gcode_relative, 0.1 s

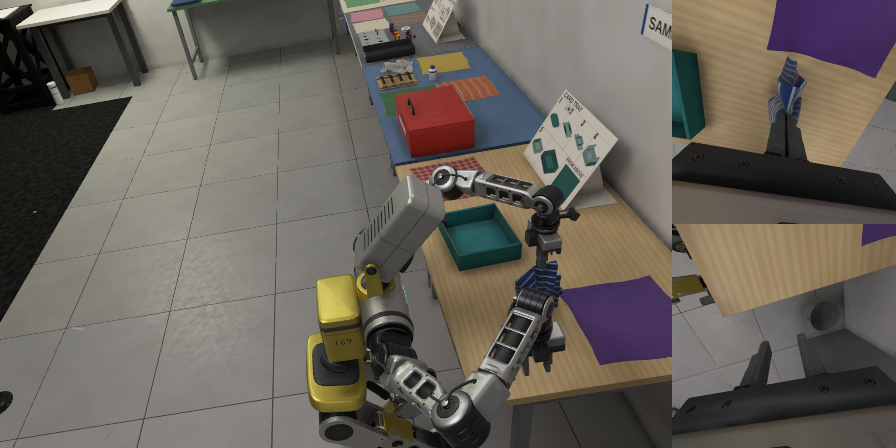R 366 -278 963, 9 0 -100, 100 -3 9, 36. L 494 36 982, 0 0 -100, 2 -100 0, 1. Base. Camera 12 -1025 2006, -4 80 -59, 99 -7 -15

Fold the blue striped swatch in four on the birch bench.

T2 G91 G1 X-0.2 Y10.2 Z10.2 A0.0 B0.0 C0.0 S0.0
